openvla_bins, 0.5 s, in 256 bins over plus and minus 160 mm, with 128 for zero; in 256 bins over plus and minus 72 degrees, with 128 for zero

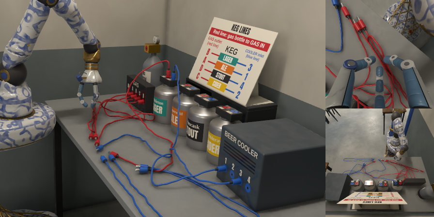R -315 -20 1839, -5 99 11, -59 -12 80, 22, tips 0 -19 147, 17 9 147, -16 9 147. Base. Camera 1478, 6 -94 -33

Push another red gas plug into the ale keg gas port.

165 151 34 114 132 127 40 128 128 128 128 128 128 128 128 128 128 128 128
